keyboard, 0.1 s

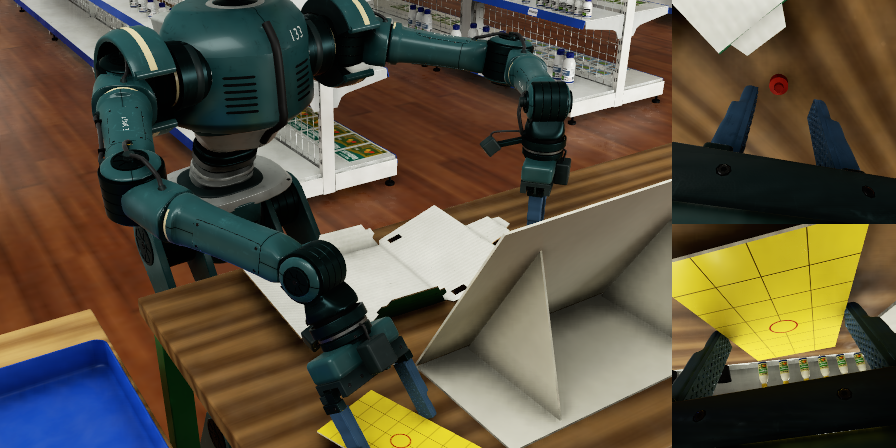R 55 642 740, 44 81 -39, 66 0 75, 99. L 319 623 1235, 0 100 2, 35 -2 94, 45. Base. Camera 665, -1 45 89, 100 2 0

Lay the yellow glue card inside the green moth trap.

R> r3 x2
